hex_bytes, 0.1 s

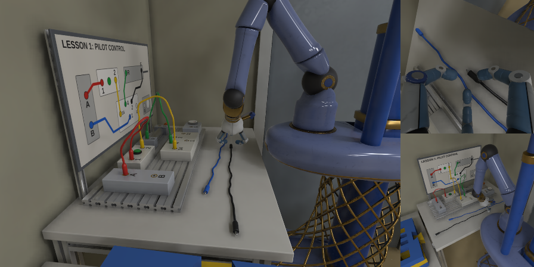R 133 342 913, 7 83 56, -10 56 -82, 41, tips 0 -28 132, 25 14 133, -25 14 132. Base. Camera 378, 0 32 95, 100 1 0

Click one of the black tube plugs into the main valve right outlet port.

7FD8037F9800800800B62800800800800800800800800800800800800
